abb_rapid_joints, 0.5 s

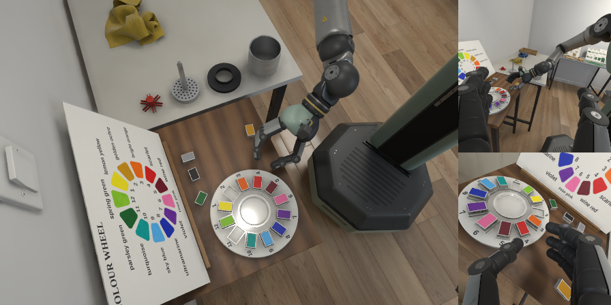R joints 8 63 -49 124 16 -56 124, 541 -295 77, 80 -8 -59, 20 -90 39, 33, tips 0 -26 145, 23 25 147, 0 25 147, -23 25 147. L joints 61 52 -60 92 -48 59 142, 515 87 327, -24 -97 -7, -97 23 10, 126, tips 0 76 145, 23 -74 147, 0 -74 147, -23 -74 147. Torso joints 760. Camera 788 -184 748, -27 -26 -93, -69 72 0
T_ROB_R: MoveAbsJ [7.9,62.6,-48.8,124.3,16.4,-56.5,123.7], vmax, fine, tool0;
T_ROB_R: g_MoveTo 33.2;
T_ROB_R: Set_thumb [0.0,-26.2,144.6];
T_ROB_R: Set_index [23.0,24.7,146.6];
T_ROB_R: Set_middle [0.0,24.7,146.6];
T_ROB_R: Set_ring [-23.0,25.1,146.6];
T_ROB_L: MoveAbsJ [60.6,52.3,-60.3,92.4,-47.7,59.1,141.5], vmax, fine, tool0;
T_ROB_L: g_MoveTo 126.1;
T_ROB_L: Set_thumb [0.0,75.8,144.9];
T_ROB_L: Set_index [23.0,-74.1,146.5];
T_ROB_L: Set_middle [0.0,-74.1,146.5];
T_ROB_L: Set_ring [-23.0,-74.1,146.5];
Set_torso [759.6];

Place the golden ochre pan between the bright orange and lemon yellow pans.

T_ROB_R: MoveAbsJ [12.3,57.0,-62.9,122.0,63.2,-68.4,97.9], vmax, fine, tool0;
T_ROB_R: Set_thumb [0.0,-26.3,144.6];
T_ROB_R: Set_index [23.0,24.1,146.5];
T_ROB_R: Set_middle [0.0,24.1,146.5];
T_ROB_R: Set_ring [-23.0,24.8,145.9];
T_ROB_L: MoveAbsJ [60.6,52.3,-60.3,92.3,-47.8,59.1,141.5], vmax, fine, tool0;
